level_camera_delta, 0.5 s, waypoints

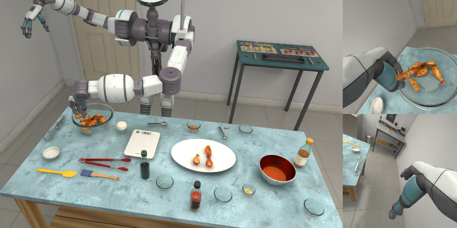R -861 611 1648, 0 100 -1, -54 -1 -84, 119, tips 21 -14 152, 30 130 154, 6 130 155. L -496 899 1161, 0 100 2, 76 1 -65, 27, tips 21 -32 153, 30 -79 154, 6 -81 154. Base. Camera 1060, 2 61 79, 100 -3 0

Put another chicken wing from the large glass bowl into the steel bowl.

R500500500t500500500i500500500m500500500 L556501484500486500485t501491498i500505499m500503499 B500500500
